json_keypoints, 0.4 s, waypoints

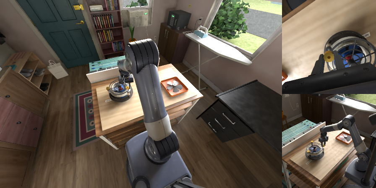R 552 32 200, 0 0 -100, 20 98 0, 28. Base. Head -22 52. Camera 11 126 797, 57 -23 -79, -37 -93 0
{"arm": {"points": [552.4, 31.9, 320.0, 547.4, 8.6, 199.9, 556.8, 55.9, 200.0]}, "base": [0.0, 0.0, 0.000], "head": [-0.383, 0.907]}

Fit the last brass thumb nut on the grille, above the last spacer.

{"arm": {"points": [552.2, 31.7, 306.1, 547.8, 11.9, 186.1, 555.9, 52.1, 186.2]}, "head": [-0.380, 0.904]}
